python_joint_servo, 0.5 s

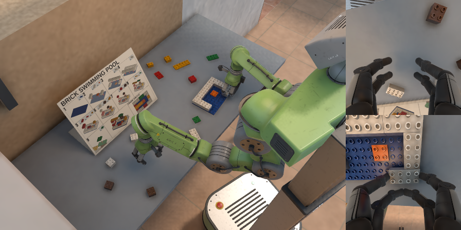R joints -12 -23 83 40 44 -125 123, 479 -112 30, 0 0 -100, 39 -92 0, 56, tips 19 -34 146, 18 39 146, -18 5 139, -18 -5 139. L joints 39 -28 79 61 59 -146 -64, 370 428 70, 0 0 -100, -9 100 0, 50, tips 19 33 146, 18 -33 146, -18 -33 146, -18 33 147. Torso joints 641. Base. Camera -191 667 1249, 48 -31 -82, -54 -84 0
right.servo_j([-0.210, -0.397, 1.448, 0.707, 0.769, -2.184, 2.149])
right.gripper.move(0.056)
right.move_thumb(0.019, -0.034, 0.146)
right.move_index(0.018, 0.039, 0.146)
right.move_middle(-0.018, 0.005, 0.139)
right.move_ring(-0.018, -0.005, 0.139)
left.servo_j([0.673, -0.497, 1.386, 1.064, 1.029, -2.553, -1.125])
left.gripper.move(0.050)
left.move_thumb(0.019, 0.033, 0.146)
left.move_index(0.018, -0.033, 0.146)
left.move_middle(-0.018, -0.033, 0.146)
left.move_ring(-0.018, 0.033, 0.147)
torso.move(0.641)
base.move(0.000, 0.000, 0.000)

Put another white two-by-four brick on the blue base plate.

right.servo_j([-0.209, -0.382, 1.398, 0.705, 0.738, -2.132, 2.117])
right.gripper.move(0.041)
right.move_thumb(0.019, 0.008, 0.129)
right.move_index(0.018, -0.019, 0.118)
right.move_middle(-0.018, -0.019, 0.124)
right.move_ring(-0.018, 0.019, 0.123)
left.servo_j([0.669, -0.491, 1.384, 1.057, 1.027, -2.553, -1.122])
left.move_ring(-0.018, 0.033, 0.146)
